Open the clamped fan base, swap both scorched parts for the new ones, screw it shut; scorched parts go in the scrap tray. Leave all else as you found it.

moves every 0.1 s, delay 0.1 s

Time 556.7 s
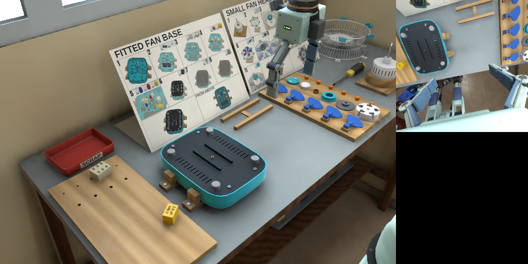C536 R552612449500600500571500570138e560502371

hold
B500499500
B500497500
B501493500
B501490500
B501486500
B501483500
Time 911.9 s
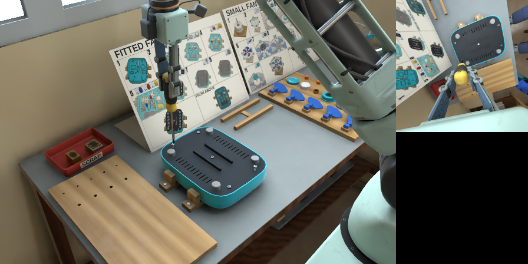C536 R480611449500600500567500426031e511517370

R500500499500442500500
R500499499500443500500
R501499500500443500500
R501499500499442500500e511495507
R501500499499442500500
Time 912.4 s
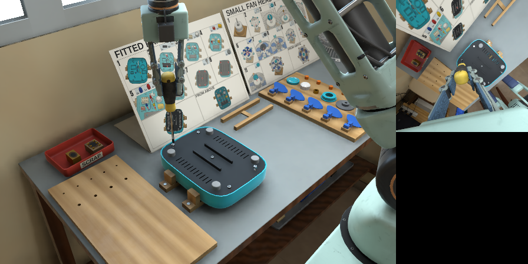C536 R480611448500600500597500525031e518513374

R501500499500443500500
R502499500500442500500
R501499501500441500500
R500500501500443500500
R501500501500442500500
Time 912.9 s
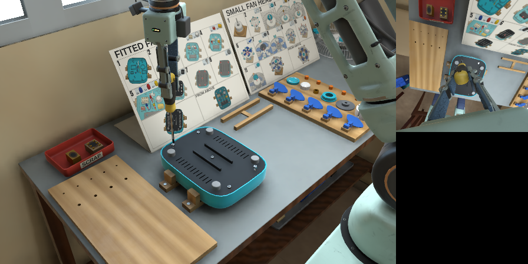C536 R481611448501600500514500599031e526510379

R501499501500441500500e509499507
R501500501500443500500
R500501501500441500500
R500502501500447500500
R500504501500467500500
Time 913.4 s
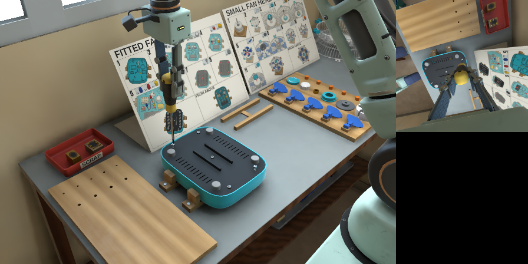C536 R481611449501600500425500567031e530510383

R500506500500488500500
hold
R500502500500500500500
hold
hold
R500502500500524500500
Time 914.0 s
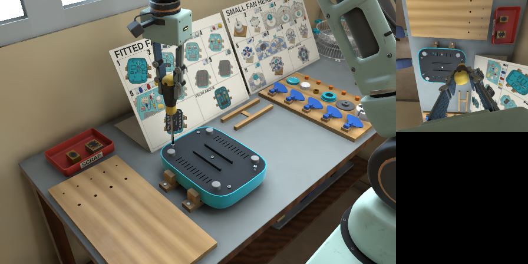C536 R481613449500600500414500550031e531510384

R500502499500549500500
R499502498500558500500e487502489
R499502498500559500500
R499502499500560500500
R499502499500560500500
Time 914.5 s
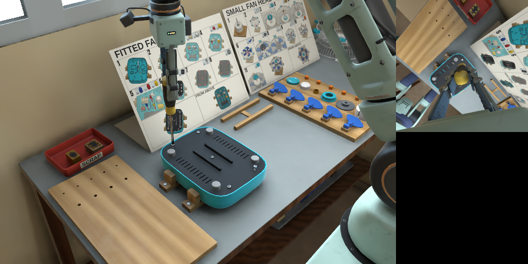C536 R481613448500600500484500599031e527511381

R498503500500558500500
R498503500500560500500
R498503500500559500500
R499503500500560500500e485505490
R499503500500559500500
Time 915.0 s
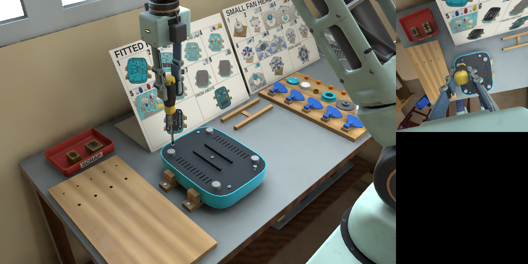C536 R480613448500600500579500561031e521512377

R499503500500560500500
R499503501500560499500
R499503501500560499500
R500503501500559499500
R500503500500560499500e483510489
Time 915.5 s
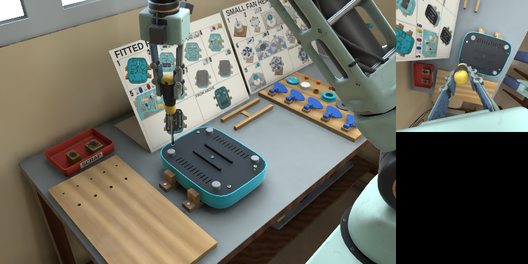C536 R480613449499600499591500458031e515515373

R501503500500559499500
R501503500500559499500
R501504500500559499500
R501504500500559499500
R501503500500559498500e482516491
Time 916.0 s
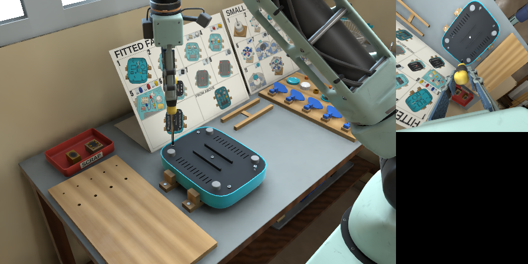C536 R480613449498600500505500400031e508520369

R501503500499555498500
R500499499500536498500
R500496499500510499500
R500495499500479499500
R500497500500455500500
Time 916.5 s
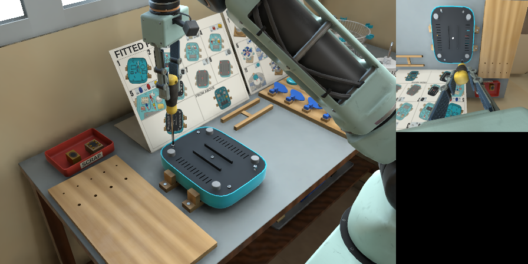C536 R480612449500600501450500413031e503524365

R499499500500444500500
R499499499500443500500
R499499499500443500500e511492507
R499499499500442500500
R499499499500441500500
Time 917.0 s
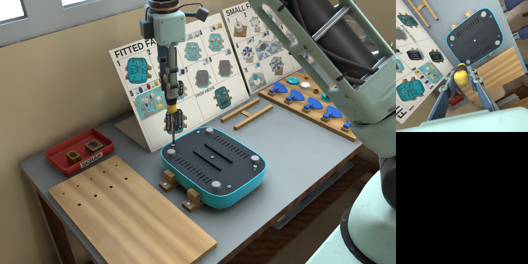C536 R480611449500600500558500419031e510518369

R500499499499442500500
R500500499499442500500
R500500499500443501500
R501499499500442501500e511493506
R502499499500441500500
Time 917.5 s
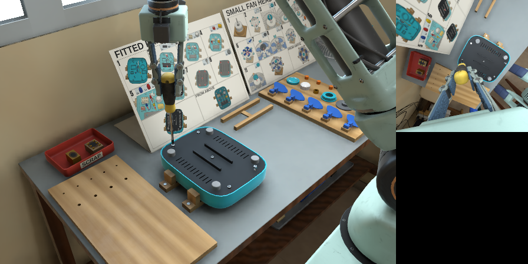C536 R480611448499600500600501502031e517514373

R501500499500442499500
R501500500500443500500
R501499501500442500500
R501499501500443500500
R501500500500442500500
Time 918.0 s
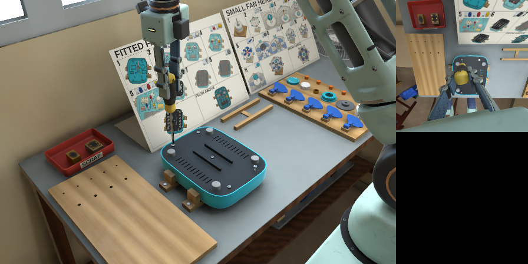C536 R480611448500600500534500594031e524511378

R501500500500442500500
R501499501500442500500e509498506
R500499502500443500500
R500501501500443500500
R500502501500447500500
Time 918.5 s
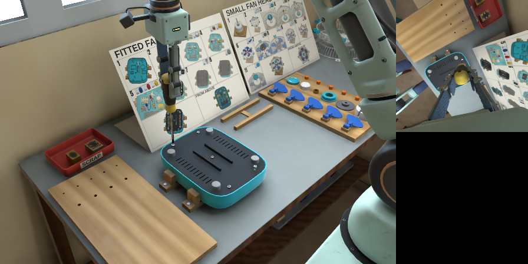C536 R481611449500600500441500581031e528510382

R500504500500467500500
R500506500500488500500
R500505500
R500502500500500500500
hold
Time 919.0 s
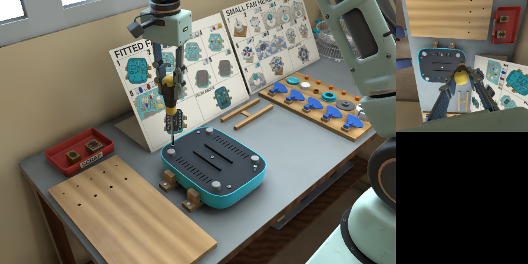C536 R481613449500600500413500550031e531510384

hold
R500502499500524500500
R500502499500549500500
R499502499500558500500
R499502499500560500500e486503490
R499502499500559500500
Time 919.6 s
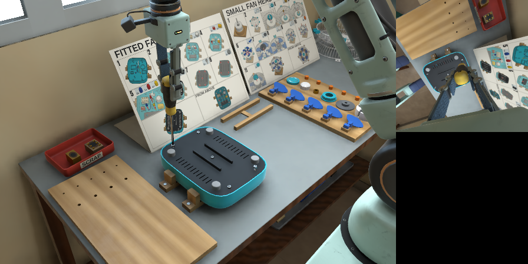C536 R481613449500600500462500593031e527511381

R499502499500560500500
R498502499500560500500
R498503500500560500500
R498503500500559500500
R499503500500560500500e485505490
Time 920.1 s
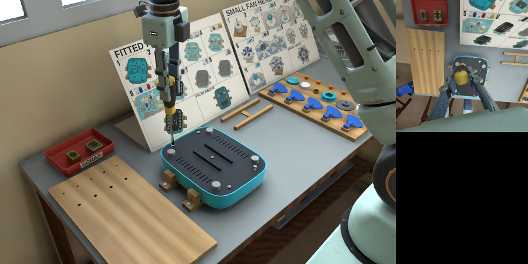C536 R480613448500600500565500576031e521513377

R499503500500559500500
R499503500500560500500
R499503501500559499500
R499503501500559499500
R500503501500559499500e484510490
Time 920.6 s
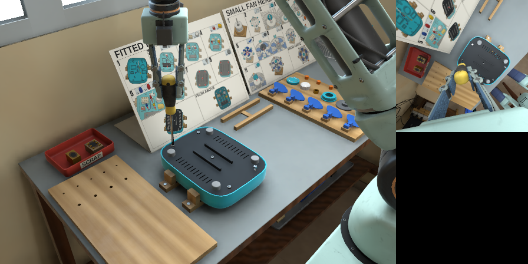C536 R480613449499600499599501489031e515515373

R501503500500560499500
R501503500500560499500
R501503500500559499500
R501504500500560499500
R501504500500559498500e482515491
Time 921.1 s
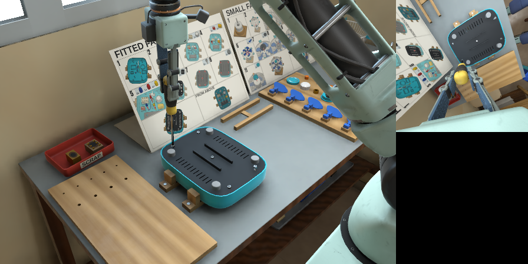C536 R480613449498600500537501407031e509519369

R501503500500559498500e482516491
R501503499500554498500
R501499499500535499500
R500496499500510499500
R500495500499479499500
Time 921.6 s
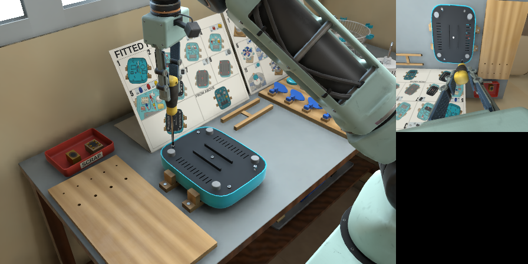C536 R480613449499600501447500415031e502524365

R499497500499455499500
R499499500500444500500e511490506
R498499499500443501500
R499499499500442501500
R499499499500441500500
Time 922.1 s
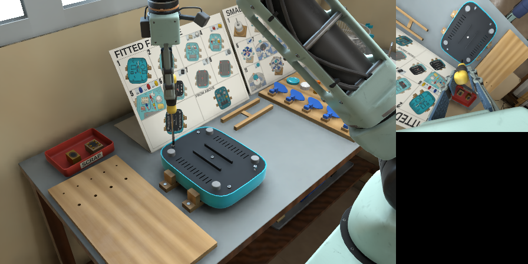C536 R480612449500600500519500402031e507520368

R500499499500443500500
R500499499500443500500
R501499499500442501500e511493507
R501500499500442500500
R500500499500442500500
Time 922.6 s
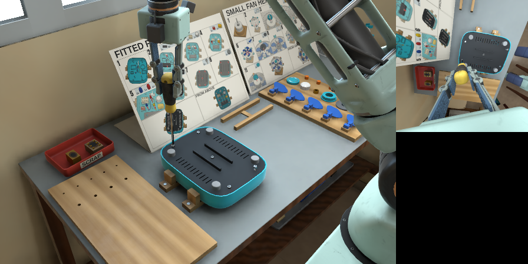C536 R480612449500600500596500471031e514515372

R501500499500441500500
R501499500500441500500
R501499500500443500500
R500499500500442500500
R501500500500442500500
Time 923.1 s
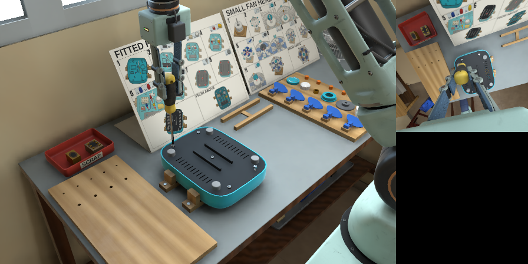C536 R480612448500600500571500571031e521512376

R502500500500442500500e509497507
R501499501500442500500
R500499501500442500500
R500500502500442500500
R500501501500442500500
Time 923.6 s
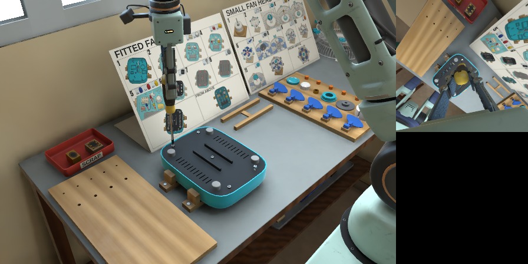C536 R481612448500600500460500592031e528510382

R500502501500446500500
R500504501500466500500
R500506500
hold
R500502500500500500500
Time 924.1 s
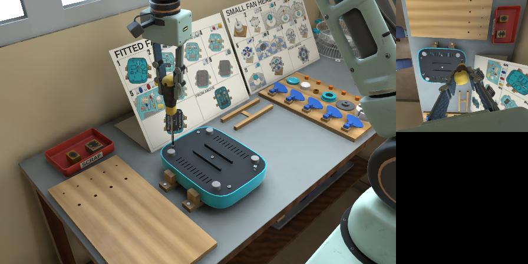C536 R481613449500600500414500551031e531511384

hold
R500502500500500500500
hold
R500502500500504500500
R500502499500524500500
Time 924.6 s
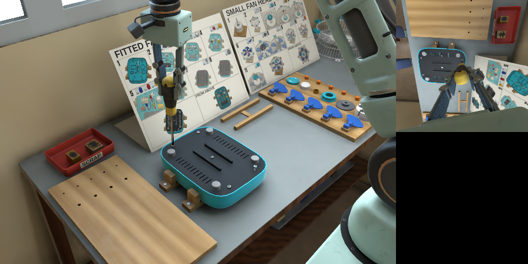C536 R481613449500600500414500550031e531511384

R500502499500546500500e489501490
R499502498500557500500
R499502498500559500500
R499502499500559500500
R499502499500559500500
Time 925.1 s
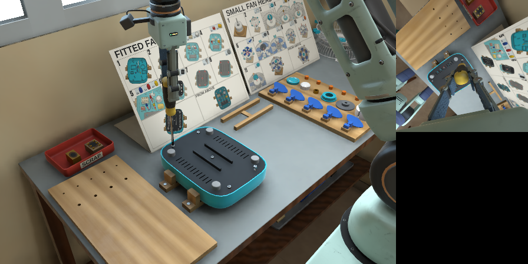C536 R481613448500600500474500597031e526511380

R498503500499560500500
R498503500500558500500
R499503500500559500500
R499503500500559500500e485506490
R499503500500560500500
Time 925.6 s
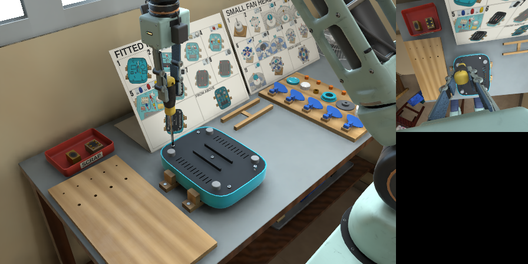C536 R480613448500600500572500569031e521513377

R499503500500559499500
R499503500500559499500
R500503501500558500500
R500503501500558500500
R500503501500559499500e483511491
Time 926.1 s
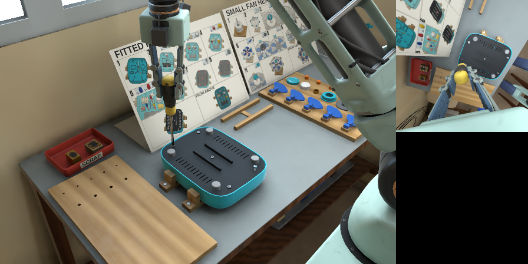C536 R480613449499600500595501468031e514516372

R500503501500559499500
R500503500500560499500
R501504500500559499500
R501504500500559499500e483515492
R501503500499558499500e482516492
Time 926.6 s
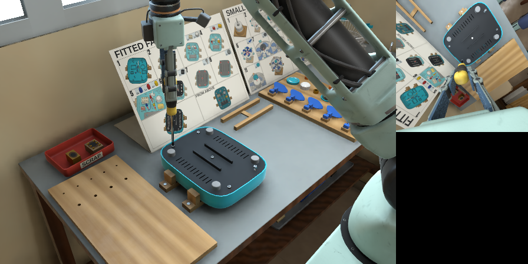C536 R480613449499600500515501401031e507520368

R501503499499556499500
R500499499500534498500
R500496499500510498500
R500495499499479499500
R499497500500455500500
